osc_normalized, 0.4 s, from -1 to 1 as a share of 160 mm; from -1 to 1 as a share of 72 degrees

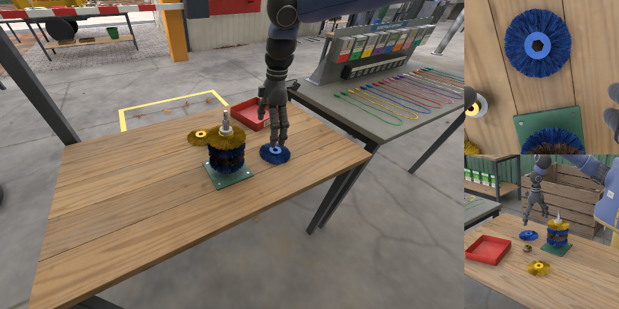R 691 -157 151, 1 0 -100, -98 -19 0, 140, tips 0 -82 177, 15 80 178, -15 80 178. Camera 138 -8 535, 73 -2 -68, -4 -100 0

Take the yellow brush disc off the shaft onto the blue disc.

[-0.206, 0.526, 0.337, 0.000, 0.000, 0.000, -0.84, 0.000, 0.000, 0.000, 0.000, 0.000, 0.000, 0.000, 0.000, 0.000]
